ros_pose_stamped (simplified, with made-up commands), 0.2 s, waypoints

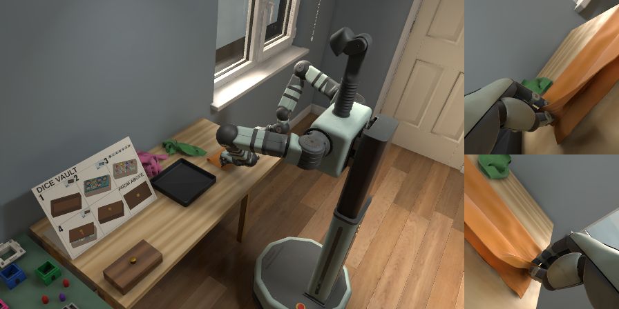R 486 -145 34, 26 2 -97, 97 -1 26, 0, tips 14 36 103, 17 48 105, 3 46 105, -11 43 102. L 503 94 32, 38 -5 -92, -92 14 -38, 0, tips 13 -35 105, 21 -42 105, 2 -37 105, -9 -36 47. Base. Camera -263 1276 1194, 41 -67 -62, -82 -57 8
right_pose: {position: {x: 0.4864, y: -0.1445, z: 0.0343}, orientation: {x: 0.705, y: 0.697, z: 0.100, w: 0.084}}
right_gripper: {position: 0.0000}
right_thumb: {thumb_x: 0.0139, thumb_y: 0.0360, thumb_z: 0.1025}
right_index: {index_x: 0.0169, index_y: 0.0482, index_z: 0.1051}
right_middle: {middle_x: 0.0029, middle_y: 0.0463, middle_z: 0.1046}
right_ring: {ring_x: -0.0109, ring_y: 0.0426, ring_z: 0.1024}
left_pose: {position: {x: 0.5032, y: 0.0936, z: 0.0318}, orientation: {x: -0.641, y: 0.742, z: -0.145, w: 0.129}}
left_gripper: {position: 0.0000}
left_thumb: {thumb_x: 0.0129, thumb_y: -0.0354, thumb_z: 0.1047}
left_index: {index_x: 0.0212, index_y: -0.0418, index_z: 0.1055}
left_middle: {middle_x: 0.0025, middle_y: -0.0371, middle_z: 0.1050}
left_ring: {ring_x: -0.0088, ring_y: -0.0360, ring_z: 0.0469}
base: {forward: 0.0000, left: 0.0000, turn_left: 0.000}

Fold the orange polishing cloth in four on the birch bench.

right_pose: {position: {x: 0.4858, y: -0.1431, z: 0.0284}, orientation: {x: 0.705, y: 0.697, z: 0.100, w: 0.084}}
right_thumb: {thumb_x: 0.0147, thumb_y: 0.0470, thumb_z: 0.0977}
right_index: {index_x: 0.0167, index_y: 0.0382, index_z: 0.1012}
right_middle: {middle_x: 0.0033, middle_y: 0.0421, middle_z: 0.1025}
left_pose: {position: {x: 0.5032, y: 0.0940, z: 0.0260}, orientation: {x: -0.641, y: 0.742, z: -0.145, w: 0.128}}
left_thumb: {thumb_x: 0.0140, thumb_y: -0.0507, thumb_z: 0.0985}
left_index: {index_x: 0.0172, index_y: -0.0319, index_z: 0.1012}
left_middle: {middle_x: 0.0044, middle_y: -0.0309, middle_z: 0.1013}
left_ring: {ring_x: -0.0087, ring_y: -0.0361, ring_z: 0.0468}
